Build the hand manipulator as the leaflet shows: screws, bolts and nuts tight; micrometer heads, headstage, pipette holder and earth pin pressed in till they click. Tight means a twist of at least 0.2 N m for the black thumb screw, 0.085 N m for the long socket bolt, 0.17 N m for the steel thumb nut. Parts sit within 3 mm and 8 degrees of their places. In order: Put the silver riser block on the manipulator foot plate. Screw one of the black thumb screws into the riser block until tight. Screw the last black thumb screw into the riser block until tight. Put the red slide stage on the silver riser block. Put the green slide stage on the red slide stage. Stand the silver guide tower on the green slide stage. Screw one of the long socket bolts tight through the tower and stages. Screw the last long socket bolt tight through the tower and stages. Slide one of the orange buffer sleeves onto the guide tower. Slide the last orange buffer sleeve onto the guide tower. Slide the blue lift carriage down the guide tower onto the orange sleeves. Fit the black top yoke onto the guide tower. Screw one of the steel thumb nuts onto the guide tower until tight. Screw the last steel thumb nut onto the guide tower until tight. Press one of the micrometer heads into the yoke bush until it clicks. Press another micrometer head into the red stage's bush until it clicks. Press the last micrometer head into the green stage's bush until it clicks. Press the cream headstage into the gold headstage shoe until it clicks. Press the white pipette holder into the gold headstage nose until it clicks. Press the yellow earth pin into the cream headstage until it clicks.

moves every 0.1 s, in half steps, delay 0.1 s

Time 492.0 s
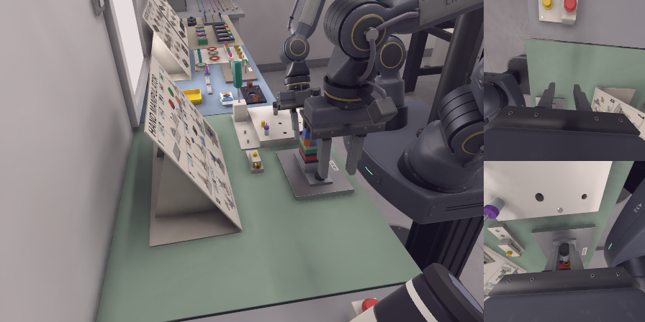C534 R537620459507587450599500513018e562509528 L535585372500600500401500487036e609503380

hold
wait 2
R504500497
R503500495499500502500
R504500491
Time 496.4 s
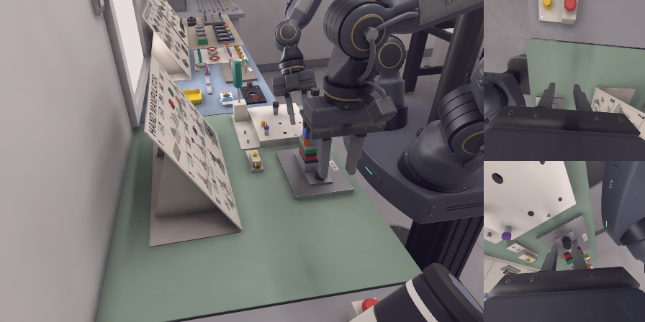C534 R535612468512581443589465469027e571507533 L535585372500600500401500487036e609503380

R492498549499572433500e489504499
R491498547502570430500
R491498547505566429500
R492496549505566425500
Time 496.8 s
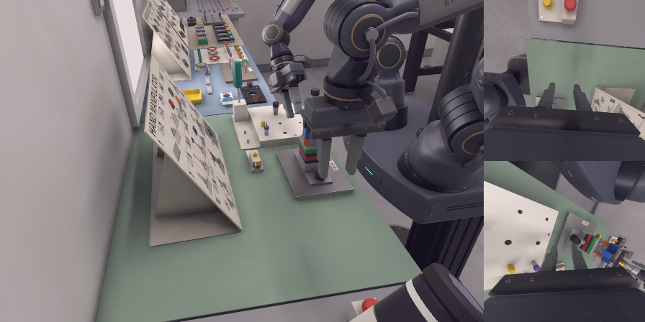C534 R532611479520572434527431433027e568508533 L535585372500600500401500487036e609503380

R492496549506564423500
R493496548507560424500
R493496548510558423500
R492496549512556419503
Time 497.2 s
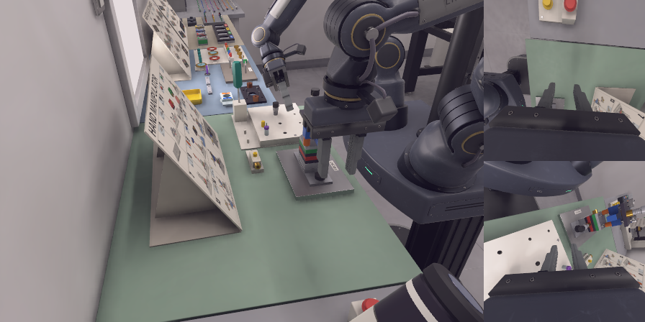C534 R531610490527563427456440433027e562511534 L535585372500600500401500487036e609503380

R491498547513554417500
R489500546515550418500
R488500548513540431500
R484504552510530447500
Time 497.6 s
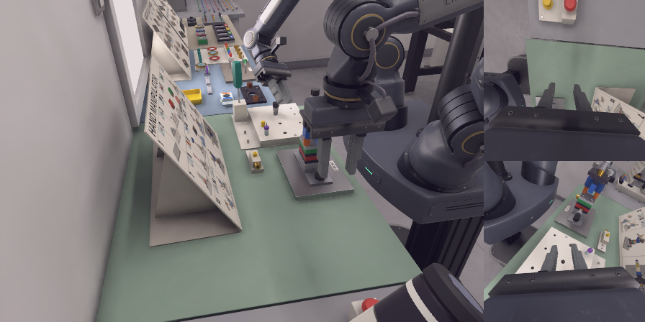C534 R528610500533553422413486454030e553516534 L535585372500600500401500487036e609503380

R474512569506518469500
R468520578
R475526557501502498500
R489528523501500498500
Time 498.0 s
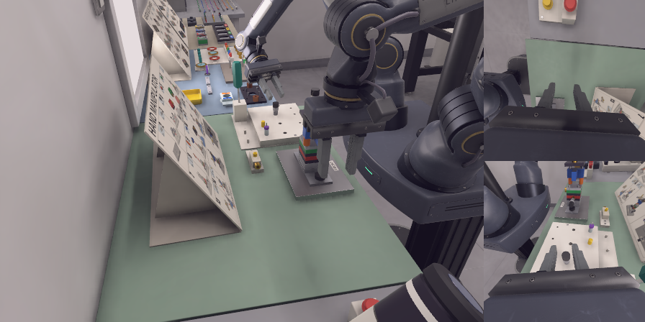C534 R522613513533550420408499461030e545523537 L535585372500600500401500487036e609503380

R498516504
R501506498
hold
hold
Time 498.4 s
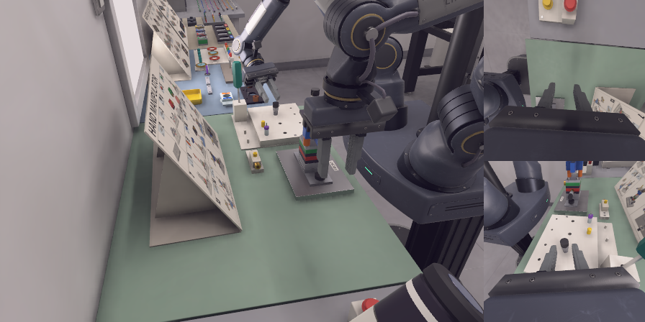C534 R521616514534550420408500461030e543525537 L535585372500600500401500487036e609503380

hold
R508506488
R512516475
R515518469
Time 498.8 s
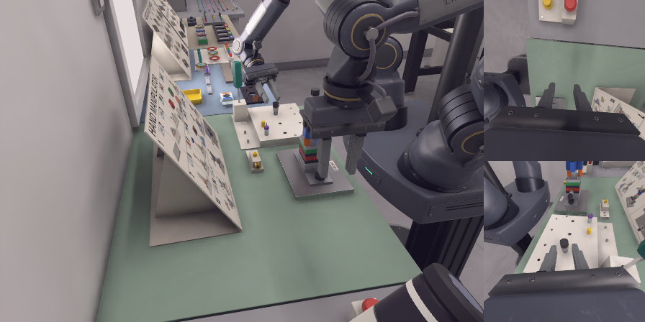C534 R522617513534550420408500461030e543525537 L535585372500600500401500487036e609503380

R514516471
R509510482
hold
R502498501
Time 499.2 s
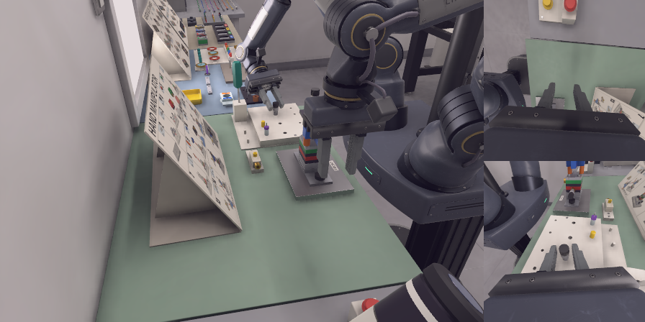C534 R524621508534550420408500461030e543525536 L535585372500600500401500487036e609503380

R502498501500500500470
R502498501
hold
hold
hold
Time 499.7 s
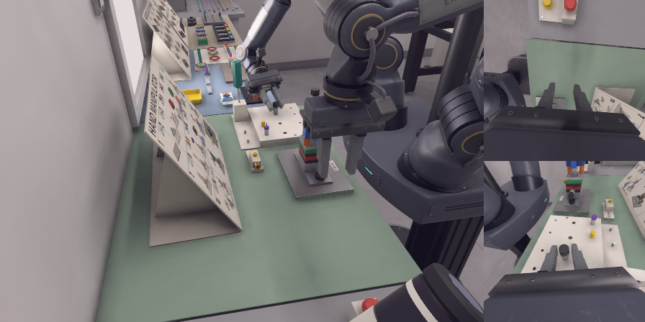C534 R524620508534550420408500461018e543525536 L535585372500600500401500487036e609503380

hold
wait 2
R502482501
R504466495500500504500
R517464475504498520500
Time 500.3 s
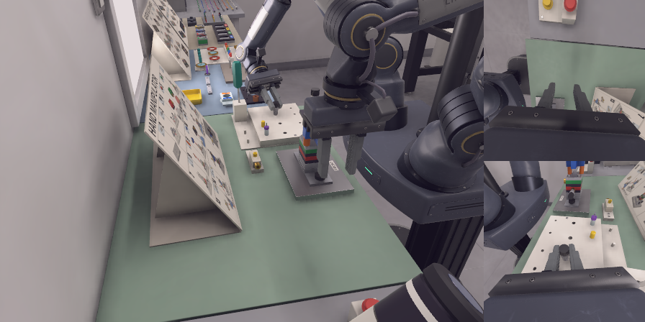C534 R524617508533551420408499461017e545523536 L535585372500600500401500487036e609503380

R529474452508494539500
R542488429513488557500
R549498415519482567500
R555504409525478569500
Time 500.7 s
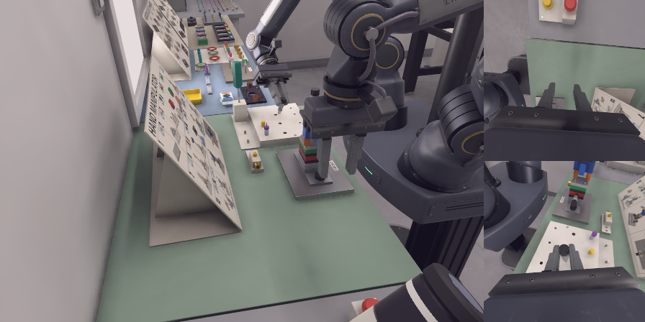C534 R532614494517567428418470452017e565509533 L535585372500600500401500487036e609503380

R556504409529476569500
R555504413533474566500
R553504417534472563500
R538500438527478546500
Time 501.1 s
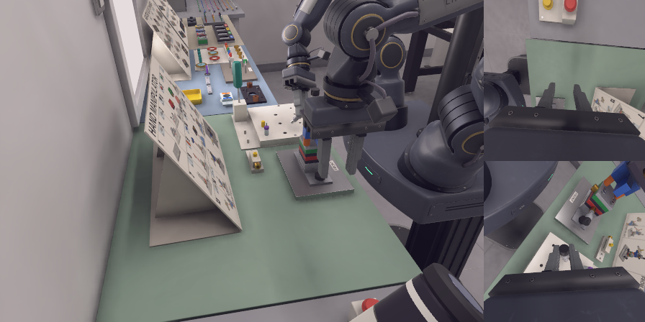C534 R543616477495583445446451432017e586503533 L535585372500600500401500487036e609503380

R523498460518486528500
R516498470516490518500
R518500471514490518500
R519498469514488518500
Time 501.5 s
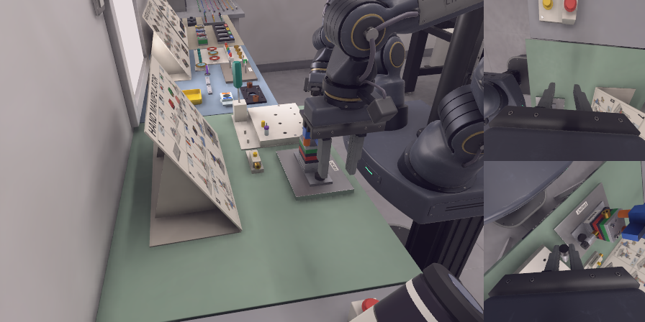C534 R548616467481588457466453419017e588502531 L535585372500600500401500487036e609503380

R522498468516488518500
R522498468517488519500
R523500466519488520500e523488438
R523498466520486518500e524490436
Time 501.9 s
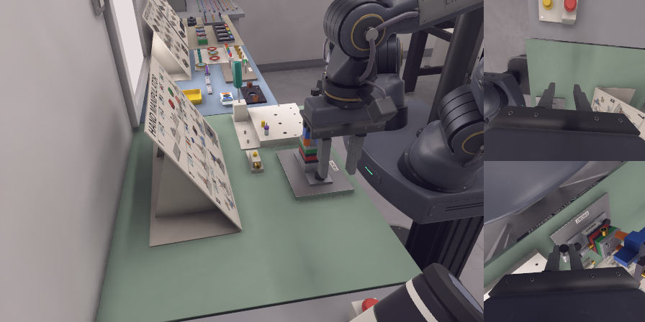C534 R552616461474590465478459411017e591500520 L535585372500600500401500487036e609503380

R521498466520486518500e526492437
R524498463521486521500e529496434
R535498446534478527500
R542496429547472531500
